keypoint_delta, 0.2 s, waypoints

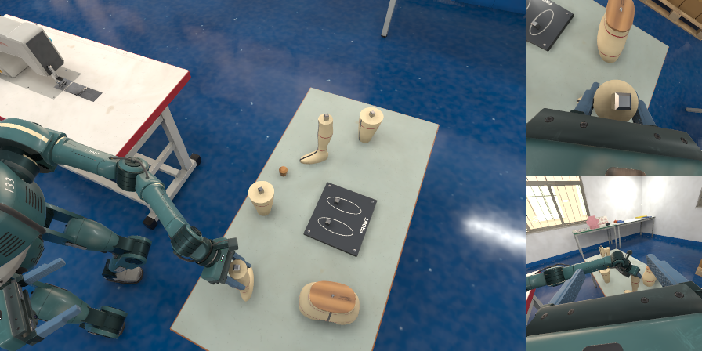R -437 668 180, 81 7 58, 58 -10 -81, 110. L -115 946 279, 58 79 -19, -22 -7 -97, 52. Base. Camera 1175, -5 84 54, 100 6 0

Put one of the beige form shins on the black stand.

R500500500 L487454520491500496500499473 B500500500
